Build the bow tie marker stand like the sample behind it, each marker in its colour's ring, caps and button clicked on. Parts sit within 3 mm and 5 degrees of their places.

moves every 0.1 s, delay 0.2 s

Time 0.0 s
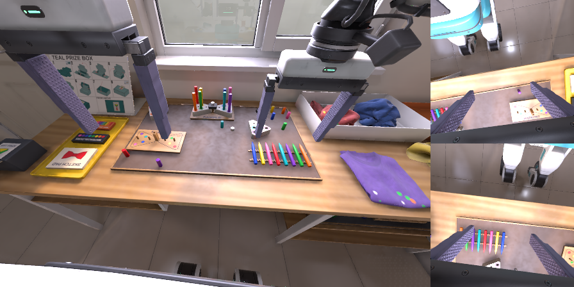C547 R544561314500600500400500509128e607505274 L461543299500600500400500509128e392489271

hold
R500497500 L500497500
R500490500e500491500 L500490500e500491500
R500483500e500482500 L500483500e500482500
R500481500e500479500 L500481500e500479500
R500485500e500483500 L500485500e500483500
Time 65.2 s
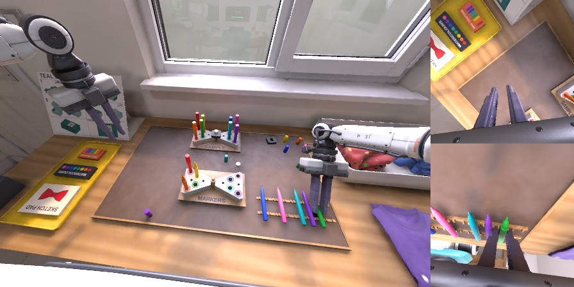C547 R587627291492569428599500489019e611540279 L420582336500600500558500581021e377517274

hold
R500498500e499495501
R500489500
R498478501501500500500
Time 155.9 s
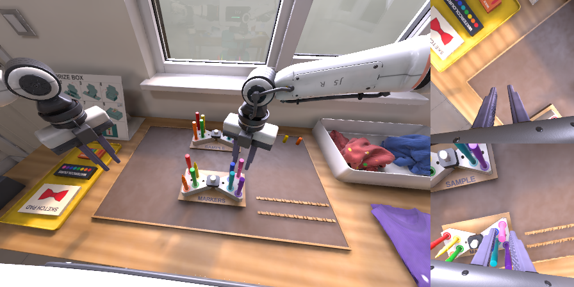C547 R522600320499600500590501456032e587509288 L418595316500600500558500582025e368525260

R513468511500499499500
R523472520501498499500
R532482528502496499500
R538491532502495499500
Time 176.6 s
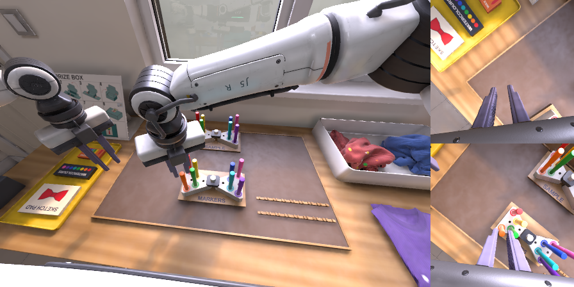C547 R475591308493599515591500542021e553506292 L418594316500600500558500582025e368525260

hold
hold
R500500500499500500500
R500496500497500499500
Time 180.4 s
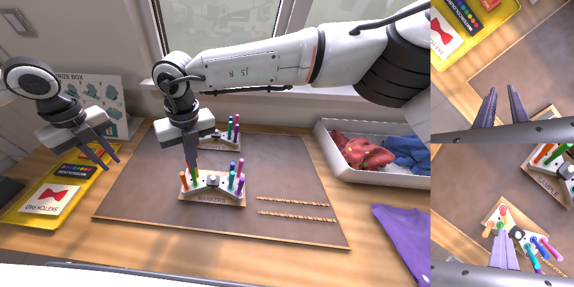C547 R483592316500600500591500542000e555512294 L418594317500600500558500582025e368525260

R499509501
R500510500
R501514500
R501516499
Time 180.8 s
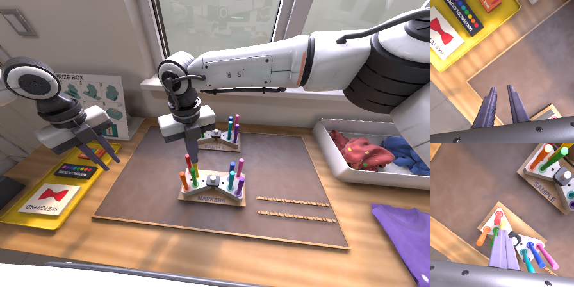C547 R483594320499600500591500542000e553514295 L418594317500600500558500582025e368525260

R502517499
hold
hold
hold
R502505499
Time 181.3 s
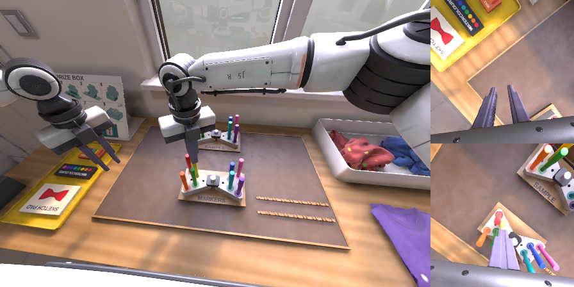C547 R483594321499600501591501542000e553514295 L418594317500600500558500582025e368525261

R500495500
R488494509
R477495516
R482503511
R494508505
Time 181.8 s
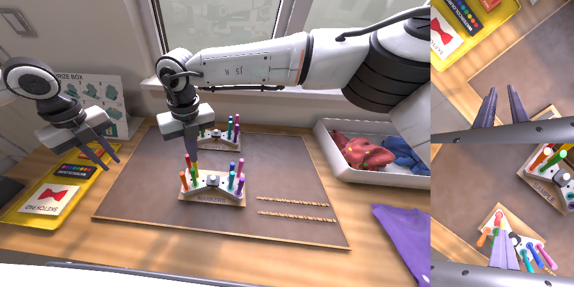C547 R481592322500600500591500542000e551514294 L418594316500600500558500582025e368525260

R500509501
R501510500
R500514500
R501517500
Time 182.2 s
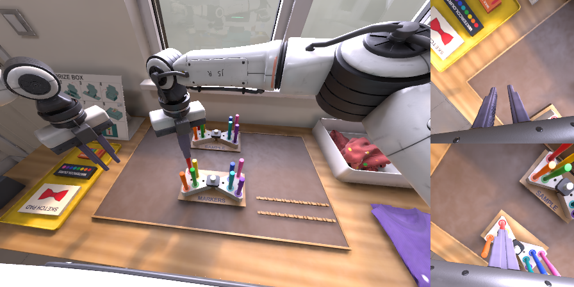C547 R477594325500600500591500542000e545517294 L418594317500600500558500582025e368525260

R502518499
hold
hold
R501505499
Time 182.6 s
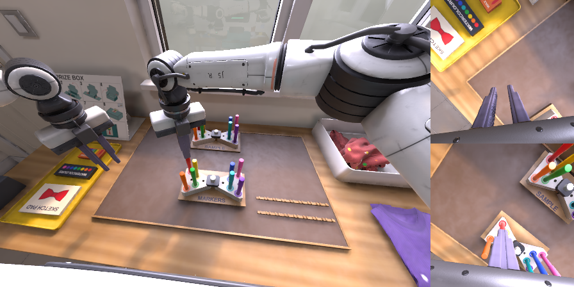C547 R476594326499600501591501542000e545517295 L418594317500600500558500582025e368525261

R502495498
R507488497
R514484493
R526489487e528483499
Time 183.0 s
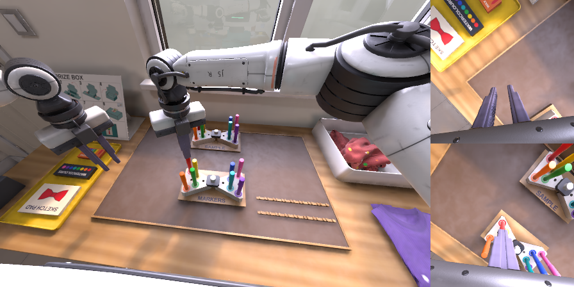C547 R477593324500600500591500542000e545516294 L418594316500600500558500582025e368525260

R534497483
R537510482
R534522483
R524534488
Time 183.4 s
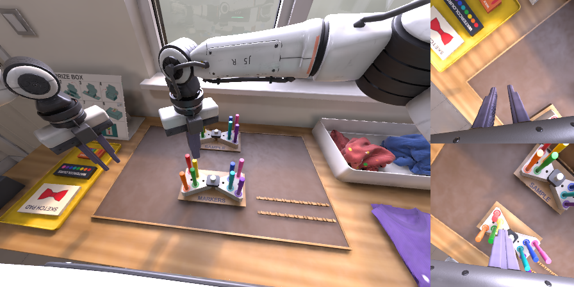C547 R487589320500600501591500542000e557510294 L418594316500600500558500582025e368525260

R514539493
R506535497
R502526499
R500517500
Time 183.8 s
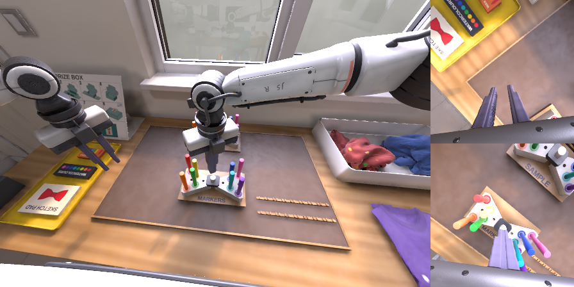C547 R498602314500600500591500542000e568514294 L418594316500600500558500582025e368525260

R500512501
R500510500
R500510500
R500514500
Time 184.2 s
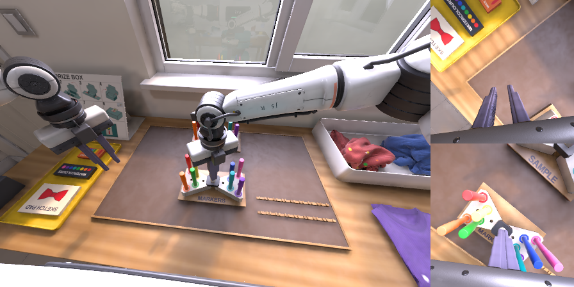C547 R499610314500600500591500542000e567518296 L418594316500600500558500582025e368525260

R500517500
R500517500
hold
hold
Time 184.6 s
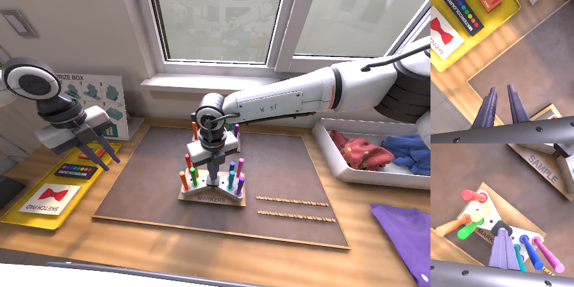C547 R498611315500600501591500542000e567519296 L418594317500600500558500582025e368525261

R500506499
R500494500
R500484500
R501474500
R505467501
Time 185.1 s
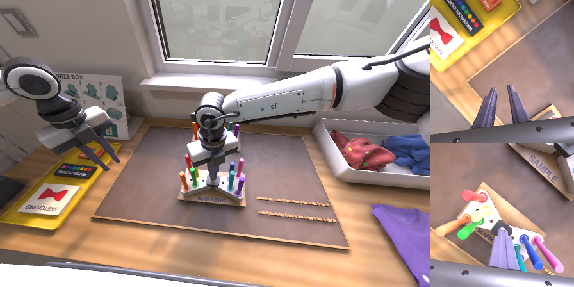C547 R499610314500600500591500542000e567518295 L418594316500600500558500582025e368525260

R511462503
R523465505
R534473508
R540486511e531492489
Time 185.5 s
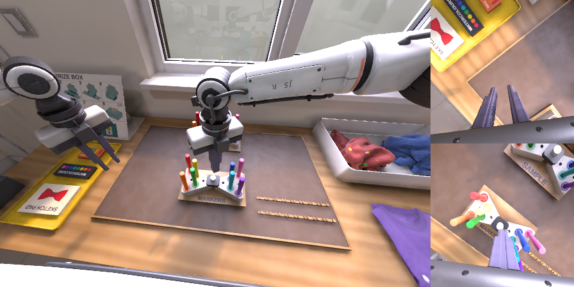C547 R501596315500600500591500542000e571512293 L418594316500600500558500582025e368525260

R540498510
R531506508
R519511505
R508512502
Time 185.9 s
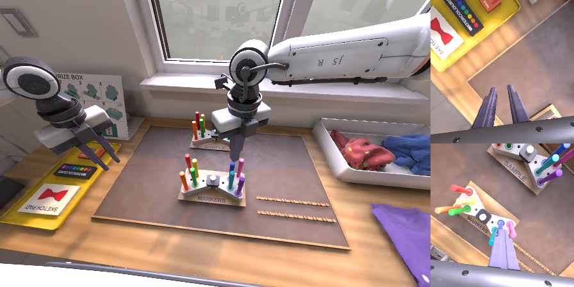C547 R517589319499600500591501542000e585508288 L418594316500600500558500582025e368525260

R502511501
R500510500
R500510500
R501514499
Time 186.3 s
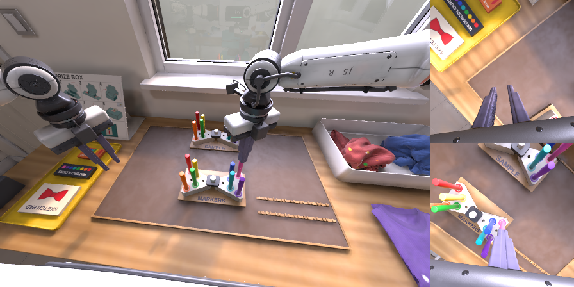C547 R522593320500600500591500542000e589511288 L418594316500600500558500582025e368525260

R501517499
R501517499
hold
hold
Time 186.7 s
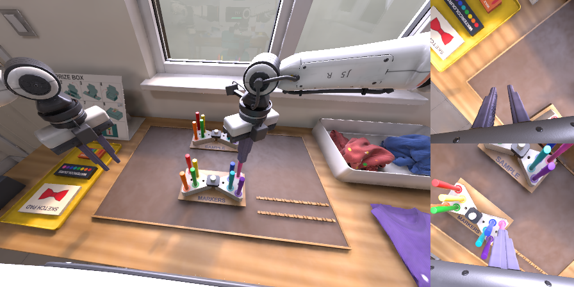C547 R522594321499600501591500542000e589511289 L418594317500600500558500582025e368525260

hold
R502505498
R500495497
R486493493
R474495488
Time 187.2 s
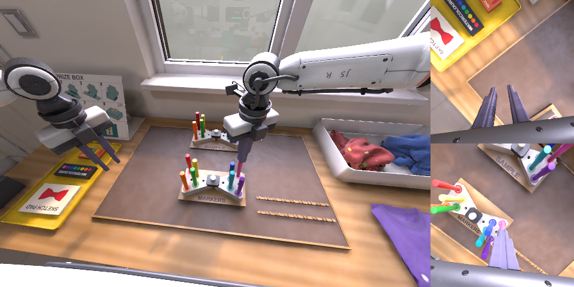C547 R522594320500600500591500542000e588511288 L418594317500600500558500582025e368525260

R480502490
R493507497
R500510500
R501510500
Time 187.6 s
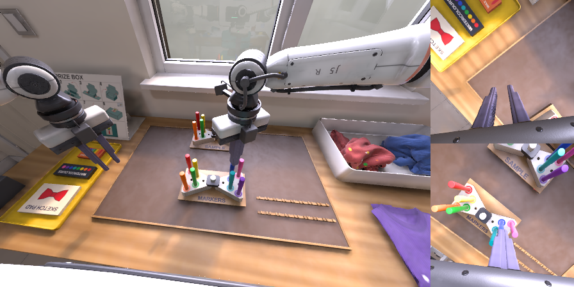C547 R515592317500600500591500542000e584510290 L418594317500600500558500582025e369525260

R501514499
R501517499
hold
hold
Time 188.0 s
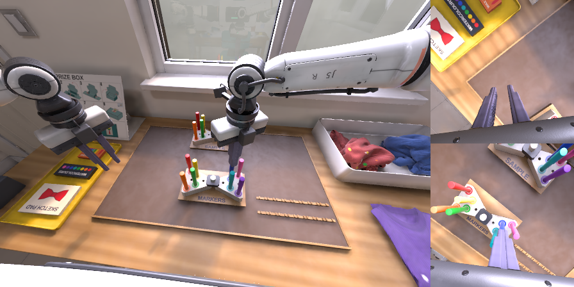C547 R514594317499600501591500542000e583511290 L418594317500600500558500582025e368525260

hold
R503505499
R502495496
R499493483
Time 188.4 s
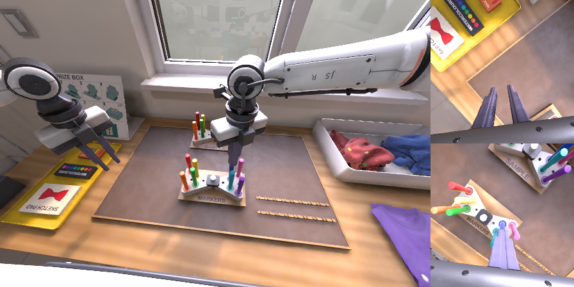C547 R514594317499600501591500542000e583511291 L418594317500600500558500582025e368525260

R497495471e503488495
R498502478
R500508493
R500510500
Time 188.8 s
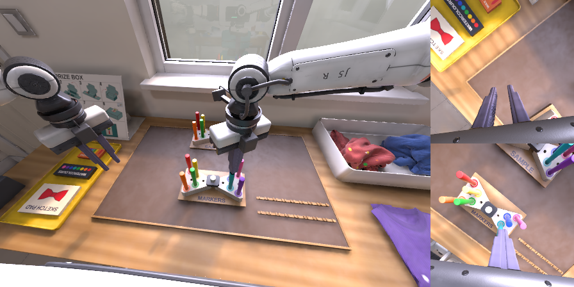C547 R514592309500600500591500542000e584508289 L418594317500600500558500582025e368525260

R500510500
R501514499
R501517499
R502517499
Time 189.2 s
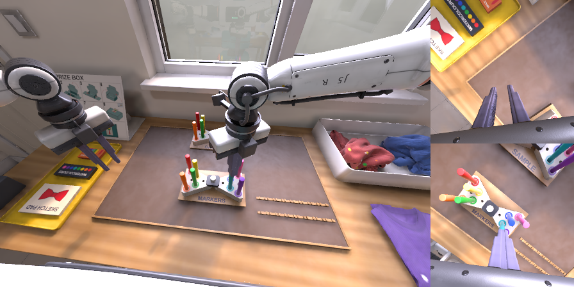C547 R513594309499600501591500542000e584508289 L418594317500600500558500582025e368525260

hold
hold
R502505499
R504495497
R513493490
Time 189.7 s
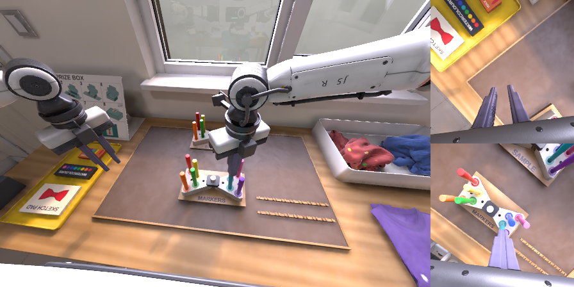C547 R513594309499600501591500542000e584509289 L418595317500600500558500582025e368525260

R522495483
R517502488
R506508496
R500510500
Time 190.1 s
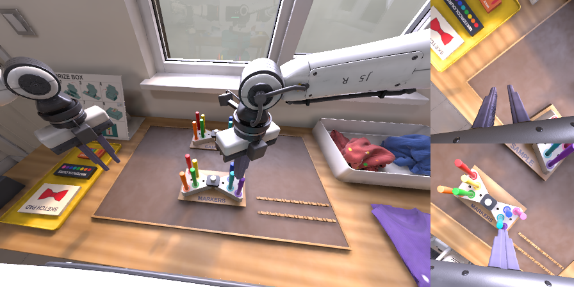C547 R519592304500600500591500542000e590507286 L418594317500600500558500582025e368525260

R500510500
R501514500
R501517499
hold
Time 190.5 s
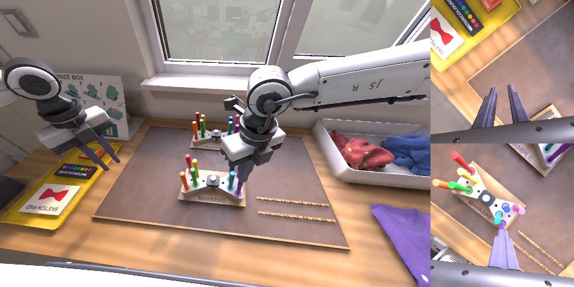C547 R520594304499600501591500542000e591508286 L418594317500600500558500582025e368525260

hold
R503516499
hold
R503514499499500499540
R502504498
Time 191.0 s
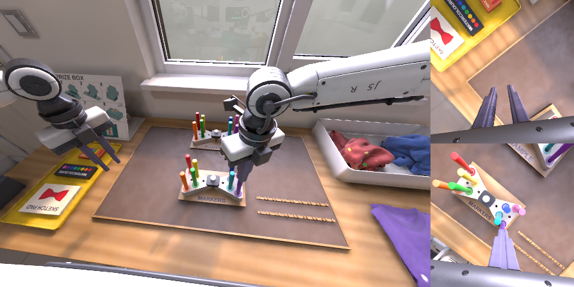C547 R520594304499600501591500542000e591508286 L418595317500600500558500582025e368525260

R502493499
R504484500
R509478500
R522481499
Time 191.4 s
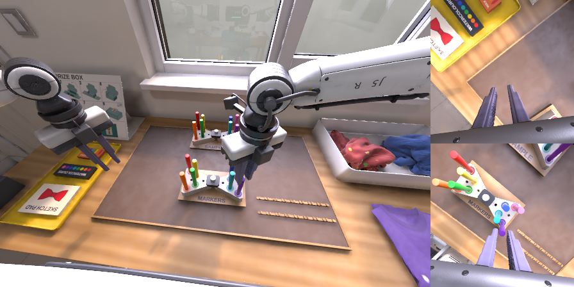C547 R520592303500600500591500542032e591507285 L418594316500600500558500582025e368525260

R536486499e532495478
R546492498e538500473
R549495498e538506472
R550498498e537509470
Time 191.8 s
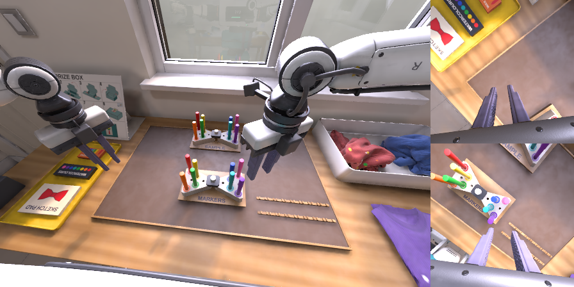C547 R532584303500600501591500542040e600505279 L418594316500600500558500582025e368525260

R550500499
R550501498
R550501498
R548502498
